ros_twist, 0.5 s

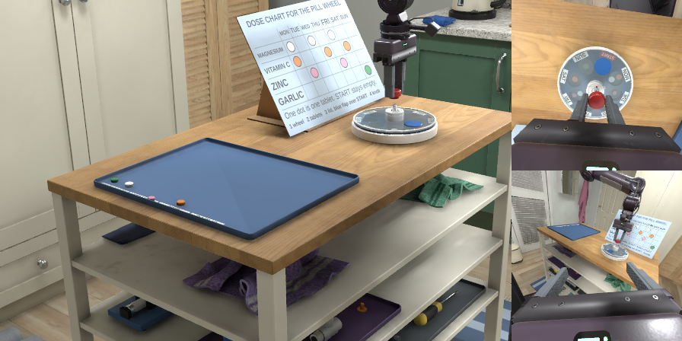R 356 -198 184, 9 97 -23, 96 -2 28, 110. L 531 212 102, -1 -1 -100, -82 57 0, 31. Base. Camera -1182 375 564, 93 9 -36, 8 -100 -4

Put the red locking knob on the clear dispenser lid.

right_twist: {linear: {x: 0.000, y: 0.000, z: 0.000}, angular: {x: 0.00, y: 0.00, z: 0.00}}
right_gripper: {position: 0.110}
left_twist: {linear: {x: 0.002, y: -0.004, z: -0.005}, angular: {x: 0.01, y: 0.00, z: 0.03}}
left_gripper: {position: 0.025}
cmd_vel: {linear: {x: 0.000, y: 0.000}, angular: {z: 0.000}}
